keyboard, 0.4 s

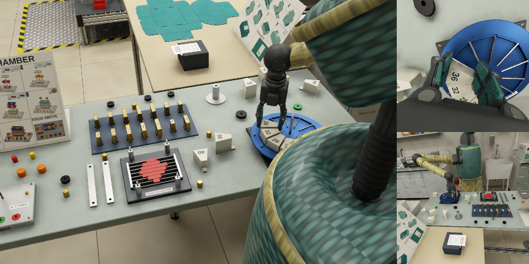R 225 826 1041, 0 100 -1, 97 0 -25, 54. Base. Camera 899, -1 64 77, 100 1 0

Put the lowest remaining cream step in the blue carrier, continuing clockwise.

> r3 z9
